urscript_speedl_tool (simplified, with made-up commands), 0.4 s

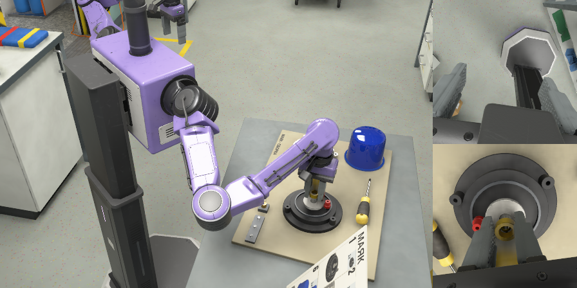R 246 923 956, -1 100 1, -92 -1 39, 26. L -177 750 1630, 0 100 0, 59 0 -81, 94. Base. Camera 1864, -2 61 79, 100 3 0

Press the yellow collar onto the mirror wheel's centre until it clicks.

right: speedl(in_tool([-0.002, -0.002, 0.015, 0.00, 0.00, 0.00]), a=5)
right: rq_move(254)
left: speedl(in_tool([0.000, 0.000, 0.000, 0.00, 0.00, 0.00]), a=5)
left: rq_move(0)
set_base([0.000, 0.000, 0.000])
